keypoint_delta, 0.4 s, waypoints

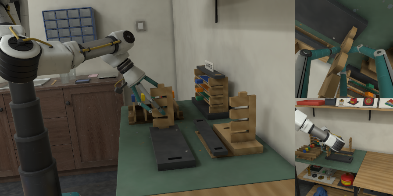R 30 326 1014, 56 83 -1, -4 3 100, 13, tips 0 -14 200, 11 5 198, -12 5 199. Base. Camera 1215, -2 26 97, 100 8 0

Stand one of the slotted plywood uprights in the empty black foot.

R500509500499501514500500488t500519493i495488496m507485495 B500500500
